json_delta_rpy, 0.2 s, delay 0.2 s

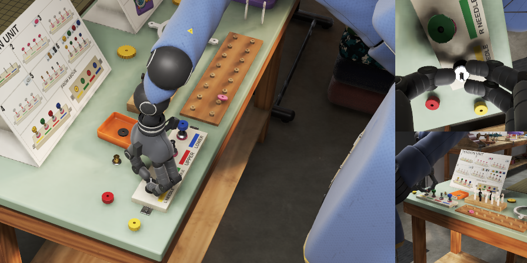R 537 237 903, 0 0 -100, -99 16 0, 11, tips 0 -19 159, 15 15 160, -15 15 160. Base. Camera -86 1071 2071, 37 -62 -69, -82 -56 6

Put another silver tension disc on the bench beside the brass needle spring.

{"arm": {"position": {"x": 0.0, "y": 0.1, "z": 11.4}, "grip": 0.00}}
